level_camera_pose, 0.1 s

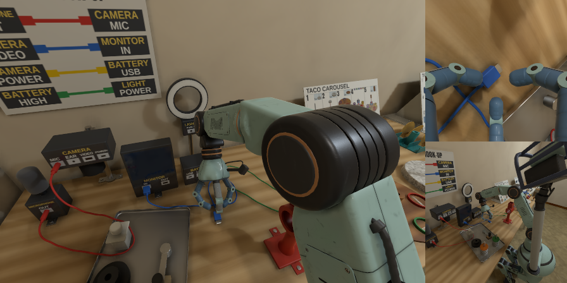R 12 454 315, 9 82 -56, -79 -29 -55, 36, tips 0 -26 133, 22 13 133, -23 13 133. Base. Camera 487, 0 56 83, 100 0 0
R503614329509582444421471445036t500500500i500500500m500500500 B500500500

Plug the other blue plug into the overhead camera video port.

R503619326510582444422471445037i501500500m499500500
